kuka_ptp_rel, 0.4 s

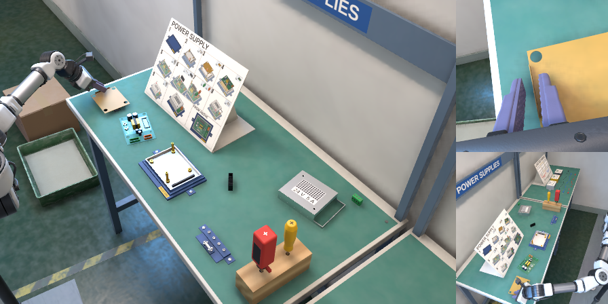R joints -93 73 70 62 94 64 35, 662 605 32, 64 7 -76, 10 -99 0, 17. Torso joints 620. Base. Camera 374 -879 1094, 35 62 -70, 87 -49 0

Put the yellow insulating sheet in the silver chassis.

PTP_REL {A1 0.09, A2 -0.01, A3 0.01, A4 -0.08, A5 -0.02, A6 0.00, A7 0.04}
GRIP(0.1)
